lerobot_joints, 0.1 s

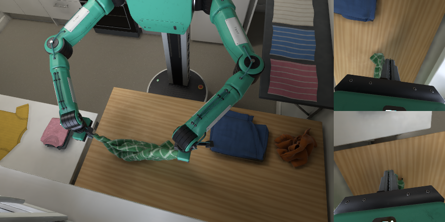R joints 79 31 -93 62 85 -78 -58, 742 -262 954, 1 0 -100, -100 -1 -1, 2. L joints 86 31 -87 64 86 -88 -57, 751 255 1058, 0 0 -100, 100 0 0, 2. Torso joints 748. Base. Camera 981 314 1984, -40 -19 -90, -24 97 -9
{"right_j1.pos": 79.3, "right_j2.pos": 30.9, "right_j3.pos": -92.7, "right_j4.pos": 62.4, "right_j5.pos": 85.2, "right_j6.pos": -78.0, "right_j7.pos": -58.5, "right_grip.pos": 2, "left_j1.pos": 85.5, "left_j2.pos": 30.8, "left_j3.pos": -87.4, "left_j4.pos": 63.7, "left_j5.pos": 85.9, "left_j6.pos": -88.3, "left_j7.pos": -57.0, "left_grip.pos": 2, "t1.pos": 747.8, "forward.pos": 0.0, "left.pos": 0.0, "turn_left.pos": 0.0}

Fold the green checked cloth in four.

{"right_j1.pos": 76.9, "right_j2.pos": 29.1, "right_j3.pos": -92.6, "right_j4.pos": 58.9, "right_j5.pos": 84.2, "right_j6.pos": -75.8, "right_j7.pos": -59.9, "right_grip.pos": 0, "left_j1.pos": 84.6, "left_j2.pos": 29.0, "left_j3.pos": -87.5, "left_j4.pos": 60.4, "left_j5.pos": 85.4, "left_j6.pos": -87.2, "left_j7.pos": -58.4, "left_grip.pos": 0, "t1.pos": 747.9, "forward.pos": -0.1, "left.pos": -0.1, "turn_left.pos": 0.0}
